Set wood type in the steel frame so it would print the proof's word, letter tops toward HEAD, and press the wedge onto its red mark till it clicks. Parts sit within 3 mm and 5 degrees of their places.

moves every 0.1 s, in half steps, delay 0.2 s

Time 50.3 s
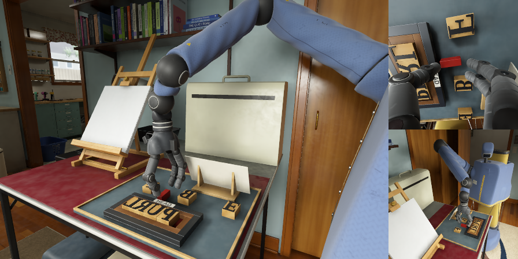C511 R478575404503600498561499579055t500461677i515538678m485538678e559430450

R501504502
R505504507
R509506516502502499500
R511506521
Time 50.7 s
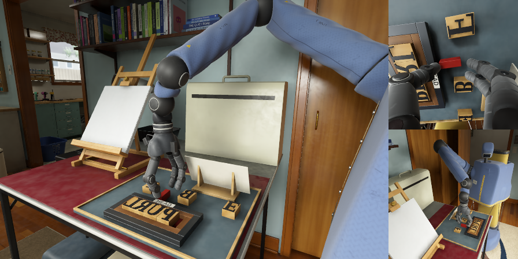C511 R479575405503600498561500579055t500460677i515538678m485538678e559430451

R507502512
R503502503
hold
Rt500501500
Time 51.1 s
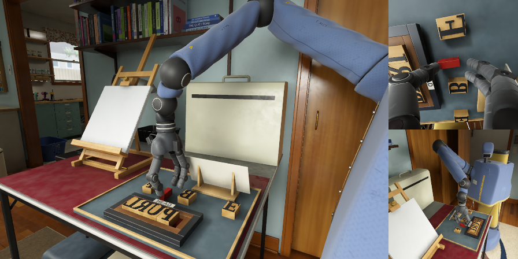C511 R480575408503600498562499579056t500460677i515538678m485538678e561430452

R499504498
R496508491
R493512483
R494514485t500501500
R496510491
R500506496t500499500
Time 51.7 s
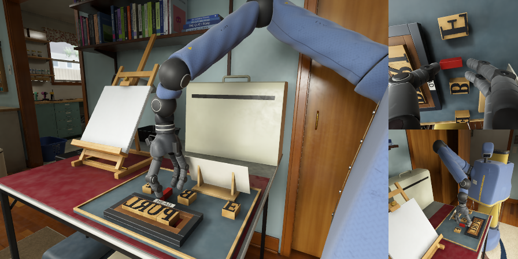C511 R479577406504600499562499579055t500461677i515538678m485538678e559432451

hold
hold
hold
Rt500504501i500495500m500495500
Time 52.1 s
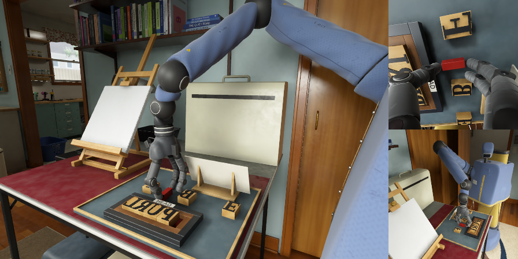C511 R479578406503600499562499579053t500462676i515538678m485538678e558432451

R500504496
Rt500505500i500495500m500495500
Rt500501500i500499500m500499500
R500502500t500504498i500497499m500498499
R500500500t500508498i500494499m500495499
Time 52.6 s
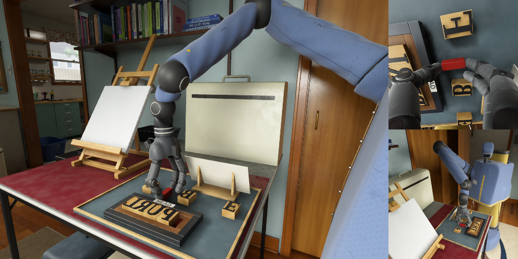C511 R479578405504600499562499579046t500465677i515534678m485533678e558432451

R499488498501498497500t500510497i500492498m500494498
R499472492504496498500e504470472
R501456476512492513500t500509498i500489498m500495499e520450468
R507446454514488529500m500497500e540440475
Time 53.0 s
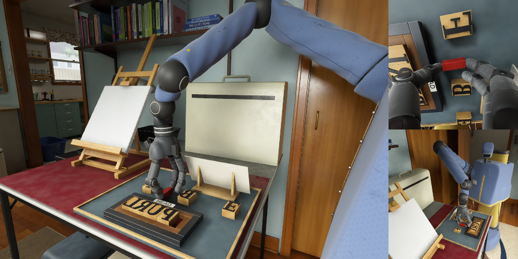C511 R479576405505600499561498579042t500468676i515535678m485529677e558429449

R523454424508492542500
R537468401497500546500i500487497
R545486387486506529500t500507499i500488498e526490515
R543498388480508504500t500506499i500490498e499504503
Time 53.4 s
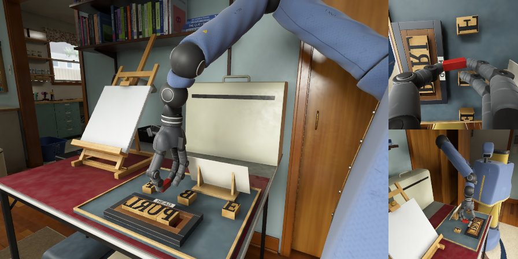C511 R482566393481598506556506583039t500469676i515536678m485526676e567419447

R532510403480510478500t500505499m500501500e474518493
R523516428482508460500t500505499i500491498m500502500
R513518458487506462500t500504499i500492498
R505518481493504473500t500503499
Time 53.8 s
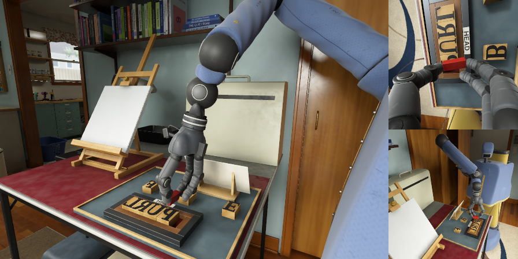C511 R490566371483598495562514577040t500468676i515535678m485526676e562422445

R501512493496500484500
Rt500505499i500490498
Rt500508498i500489498m500499500
Rt500509498m500498500
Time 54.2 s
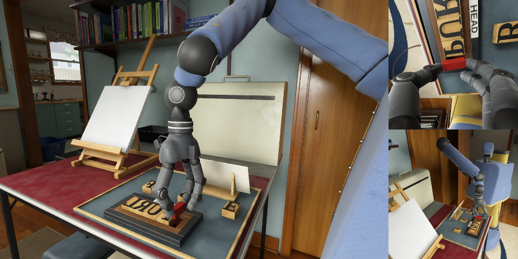C511 R492568367500600490565508576041t500467676i515535678m485527677e558426444

R501504497
R502514499499502498500m500498500
R501522502498502494500t500507498i500490498
R497520503t500506499i500491498m500501500
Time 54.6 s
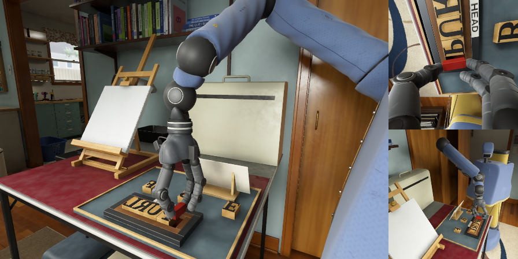C511 R492569367500600490565507575039t500468676i515535678m485525676e557427445

R493512503t500505499i500492498m500502500
R496508502t500504499
R500508500t500504499m500503501
Rm500502501
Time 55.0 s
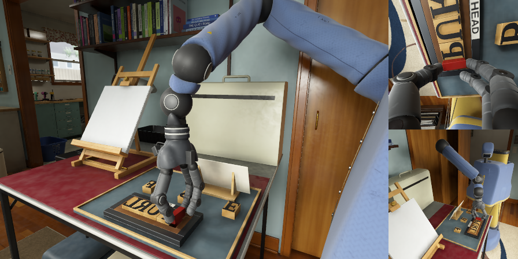C511 R491572368502599489566507575040t500468677i515535678m485526677e556430445

R501506502502500499500t500505499i500491498m500500501
R502506499509500496500t500506499i500490498m500499500
R500508494515500494500
R499508492513500495500i500492498
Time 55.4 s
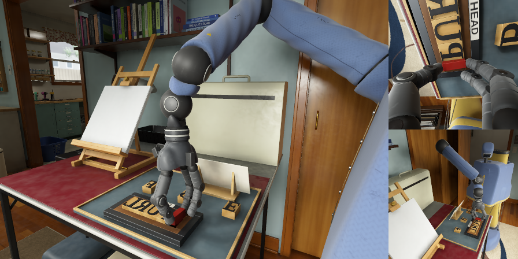C511 R491573369503600492566504575041t500467677i515534678m485528677e554429443

R500504494507500497500i500493499
R501502497504500498500t500506499m500501500
Rt500505499i500493499
Rt500504499
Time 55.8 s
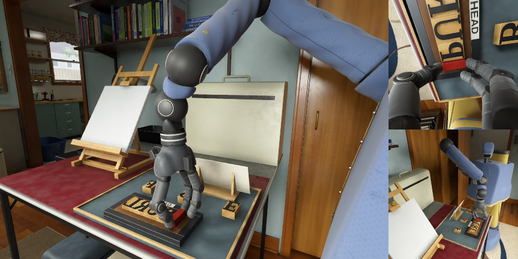C511 R491574368506600498566497575041t500467677i515535678m485527677e551428436

Rt500503499i500494499m500501500
Rm500501500
hold
Rt500505499i500492498
Rt500506499i500491498m500498500
R502500499t500507498
Ri500491498
Ri500492498
Rt500505499
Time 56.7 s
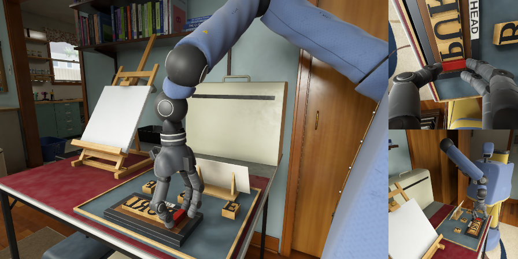C511 R491574368506600498566497575041t500467677i515534678m485527677e551428436

Rt500503500i500496500
R501504497t500500501i500499500
Rt500499500i500502500m500502500
R500500500t500497500i500503500m500504500
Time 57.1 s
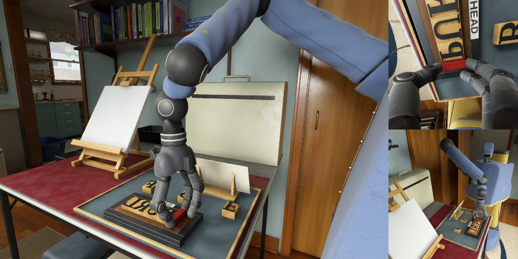C511 R491574368506600498566497575041t500467677i515535678m485527677e550428436

R500490500t500496499i500504500m500505500
R501482497t500493499i500506499m500510500e513482495
R498472496502500506500i500503500e520472492
R493464492507500517500i500501500m500507501e529462491
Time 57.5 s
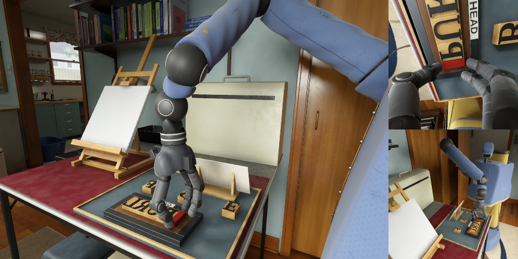C511 R491573368506600498566497575048t500463677i515538679m485531677e552426436

R487466488511500532500t500499500i500499500e531456481
R480478482517498547500e524454464
R477492481519498553500m500501500e511460448
R477500481518500549500e497470441
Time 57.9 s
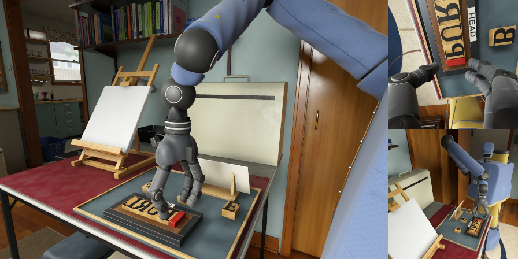C511 R489566367489599504566504575058t500459676i515540678m485539678e557417430

R481506486513500538500e489482446
R490512491509500527500e487490458
R496512495506500515500
hold
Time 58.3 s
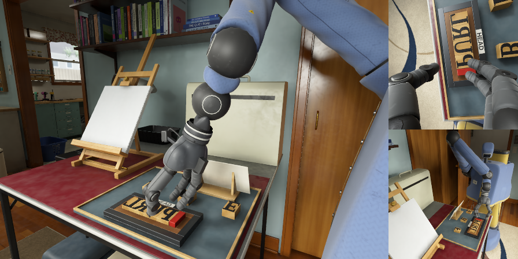C511 R484565364458590515562516577058t500459676i515540678m485539678e554413419

R501502497501500502500
hold
hold
R499512498
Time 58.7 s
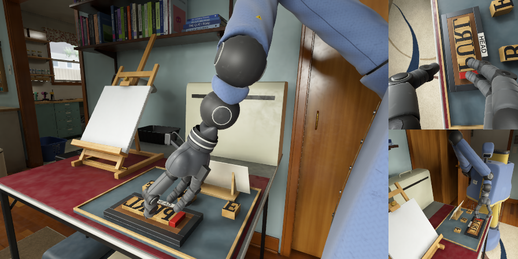C511 R483566363454587517561517577058t500459676i515540678m485539678e553413417

R499522498
R499526498
R501522497
R501526497e486520514
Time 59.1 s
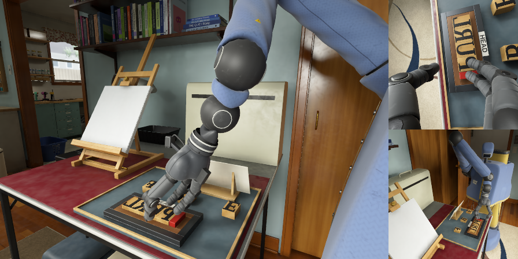C511 R483569363454587517561517577058t500459676i515540678m485539678e551415416

R500534496m500502502e478534526
R500538494497500503500m500504503e476542531
R499540492m500506505e474544532
R498540490m500508506e479538528
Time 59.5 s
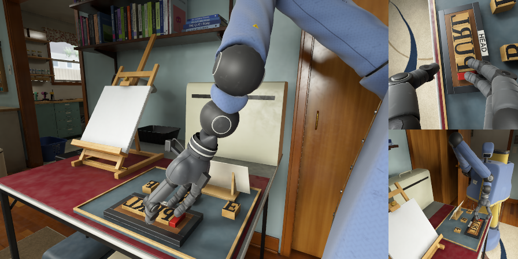C511 R483571364455587518561515578056t500459676i515540678m485535674e549419418

R497536488m500510508e487526520
R496522491m500512509e497514519
R496506491m500514509e506504521
R497490493m500514508e518492523
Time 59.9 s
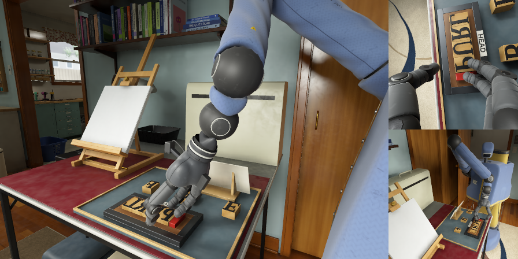C511 R483571364456588519561513578055t500459676i515540678m485533673e548421420

R498478496m500514506e527484524
R500480500m500512503e522486521
R502490499m500499498e512492514
Rm500493496e506496509
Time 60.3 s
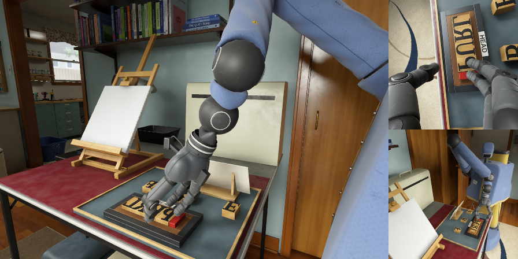C511 R483567363455587517561517578062t500459676i515540678m485547682e551419422

Rm500492496
R499500498t500495500i500505500m500500498
R502488499498500501500t500487500i500513500m500511499
R506472500496498500500t500479500i500521500m500520500
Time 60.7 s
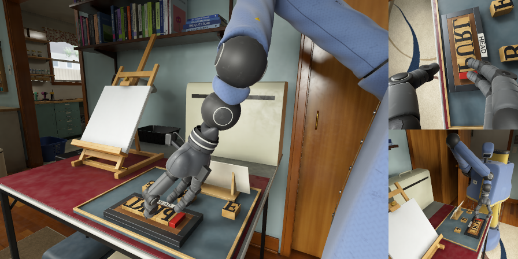C511 R483566363454587517561518577059t500459676i515540678m485541679e551418422

R515452500492498501500t500478500i500523500m500523500
R524436501489498500500t500484500e570468556
R538422502487496501500e591464569
R548416502486494502500e603468579
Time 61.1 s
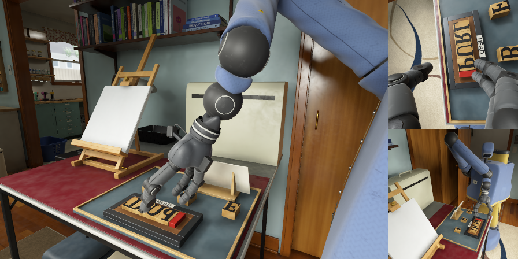C511 R485558364453587512560522577102t500437677i515562679m485561679e561414430

R551426503486496502500i500501500e599476574
R550444501487498499500e586484564
R541462501491498499500e567490548
R526476500494498500500e548494532
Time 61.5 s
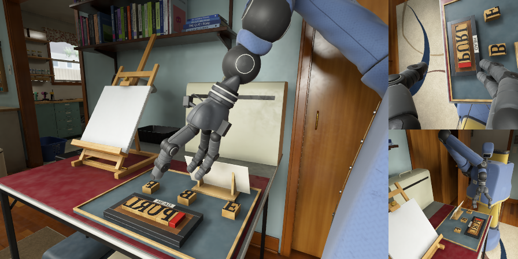C511 R495541364452587502557530576112t500432677i515567678m485567678e581408445

R512490497
hold
hold
hold
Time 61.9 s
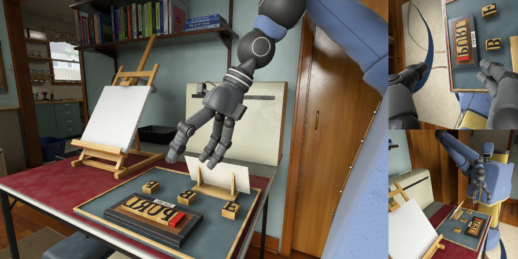C511 R500536364451587498556533575112t500432677i515567678m485567678e586407448

hold
hold
hold
hold
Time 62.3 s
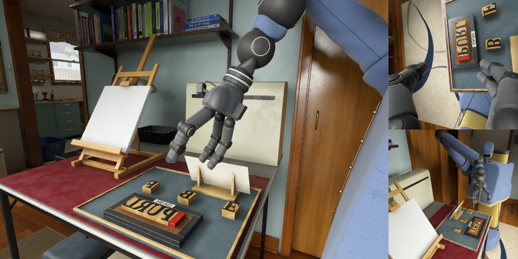C511 R500536364451587498557533575112t500432677i515567678m485567678e586407448

hold
hold
hold
hold
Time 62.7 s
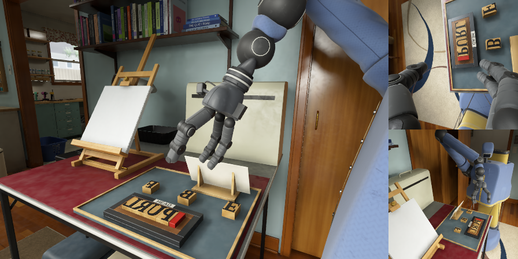C511 R500536364451587498557533575112t500432677i515567678m485567678e586407448

done
